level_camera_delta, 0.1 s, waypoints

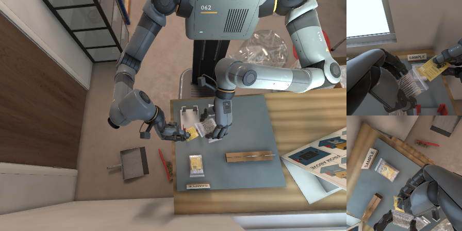R 0 621 149, 93 35 -13, -37 92 -13, 0, tips 17 40 123, 24 52 125, 6 51 125, -14 43 56. L 78 645 185, -44 88 -18, -35 1 94, 48, tips 17 -12 124, 26 -77 124, 6 -76 125, -15 -75 121. Base. Camera 786, -7 94 34, 100 7 0

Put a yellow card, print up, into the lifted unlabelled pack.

R506501502502498500500t502515494i499490496m500493496r500500500 L500500500500501499485t501480497i499511498m500507498r500502500 B500500500
